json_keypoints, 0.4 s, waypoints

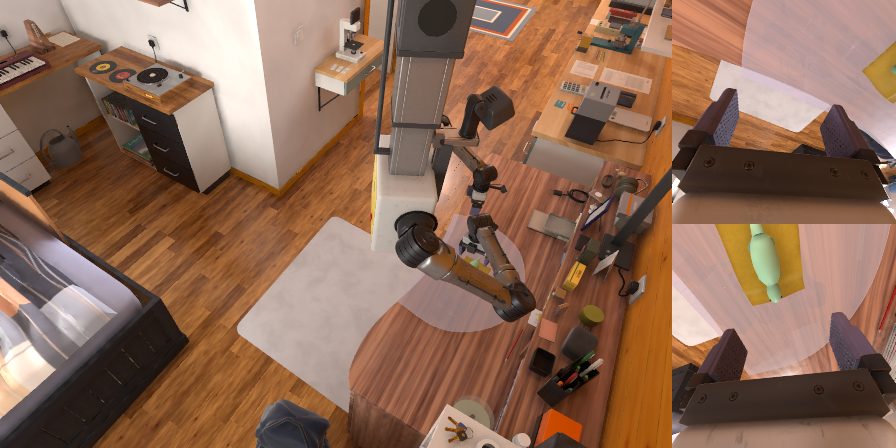R 333 7 916, 13 -11 -99, 78 -60 17, 94. L 375 294 914, 0 0 -100, -15 -99 0, 92. Base. Camera -159 -1001 2229, -4 65 -76, 100 7 1
{"right": {"points": [317.8, 19.9, 1034.2, 288.4, 41.2, 906.5, 377.5, -27.0, 925.3]}, "left": {"points": [374.7, 294.4, 1033.9, 366.8, 238.3, 914.1, 383.4, 349.6, 913.7]}, "base": [0.0, 0.0, 0.000]}

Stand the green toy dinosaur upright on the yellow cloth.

{"done": true}
